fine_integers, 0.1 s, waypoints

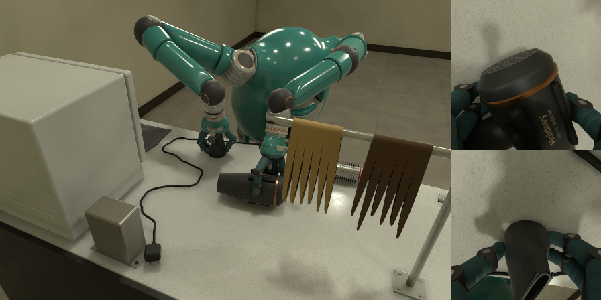R 238 -378 25, -24 12 -96, -43 -90 0, 45, tips 0 -31 145, 12 32 146, -12 31 147. L 507 -328 46, 35 -29 -89, 42 -80 43, 83, tips 0 53 145, 12 -51 147, -12 -43 146. Camera 1127 -672 632, -79 29 -55, 35 94 -1
23755,-37753,2473,-29767,6758,4054,4511,0,-3100,14498,1151,3181,14634,-1152,3060,14657,50706,-32804,4624,26366,7102,3745,8324,0,5325,14530,1152,-5141,14692,-1151,-4279,14631

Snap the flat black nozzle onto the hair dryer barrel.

23756,-37715,5126,-29749,6734,3946,3011,0,440,13039,1152,179,13636,-1151,219,13716,50041,-32218,6160,26415,6974,3698,6788,0,1186,13793,1152,-1903,14292,-1151,-1113,14041
